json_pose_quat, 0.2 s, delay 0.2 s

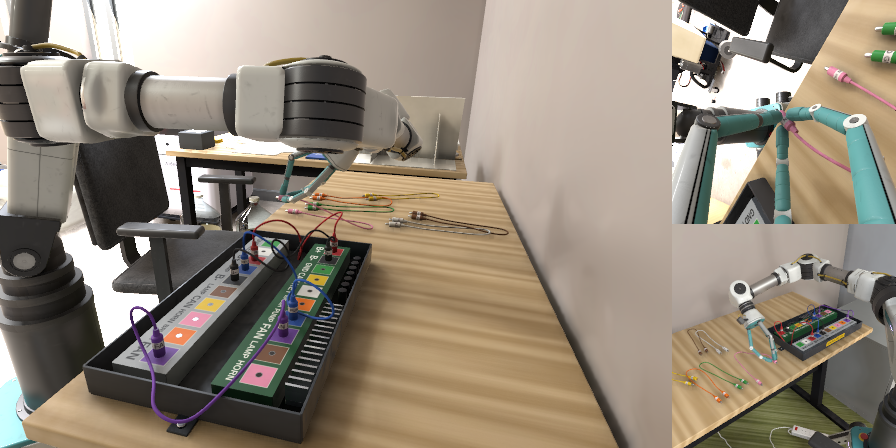R 502 -48 74, -54 51 -67, 49 -46 -74, 8, tips 0 -9 198, 10 4 199, -12 4 199. Base. Camera 187 -887 346, 44 82 -36, 89 -46 2
{"arm": {"position": [0.502, -0.048, 0.074], "rotation": [0.374, -0.840, -0.360, 0.159], "gripper": 0.008, "thumb": [0.000, -0.009, 0.198], "index": [0.010, 0.004, 0.199], "middle": [-0.012, 0.004, 0.199]}, "base": [0.000, 0.000, 0.000]}

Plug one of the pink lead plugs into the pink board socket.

{"arm": {"position": [0.453, -0.134, 0.084], "rotation": [0.420, -0.811, -0.361, 0.188], "gripper": 0.000, "thumb": [0.000, -0.007, 0.198], "index": [0.003, 0.002, 0.197], "middle": [-0.003, 0.003, 0.197]}}
